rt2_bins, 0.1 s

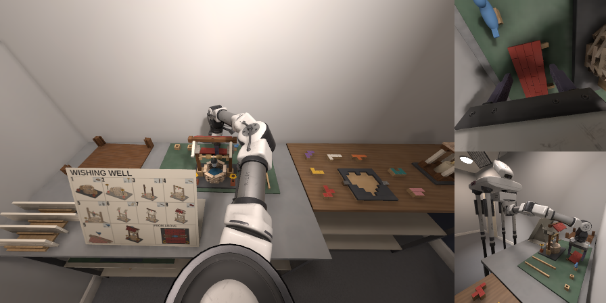R 893 74 41, -7 0 -100, -100 4 7, 77. Base. Camera 252 2 642, 72 2 -70, 3 -100 0

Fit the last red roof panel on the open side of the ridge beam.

0 128 128 125 128 128 128 81 128 128 128
